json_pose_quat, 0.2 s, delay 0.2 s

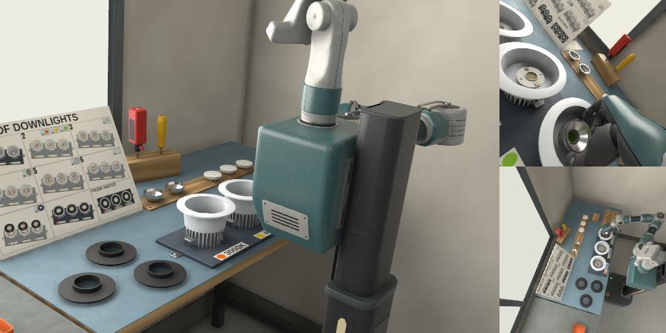R 351 -371 96, 0 -1 -100, 93 38 -1, 40, tips 15 9 124, 15 84 125, 6 43 73, -10 40 65, -22 39 57. Base. Camera -474 968 664, 54 -78 -33, -80 -59 9
{"arm": {"position": [0.351, -0.371, 0.096], "rotation": [0.000, 0.558, 0.830, -0.003], "gripper": 0.040, "thumb": [0.015, 0.009, 0.124], "index": [0.015, 0.084, 0.125], "middle": [0.006, 0.043, 0.073], "ring": [-0.010, 0.040, 0.065], "little": [-0.022, 0.039, 0.057]}, "base": [0.000, 0.000, 0.000]}

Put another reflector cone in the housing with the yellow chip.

{"arm": {"position": [0.388, -0.348, 0.135], "gripper": 0.043, "thumb": [0.015, 0.007, 0.124], "index": [0.015, 0.086, 0.125], "middle": [0.006, 0.044, 0.074], "ring": [-0.010, 0.040, 0.066], "little": [-0.021, 0.039, 0.060]}}
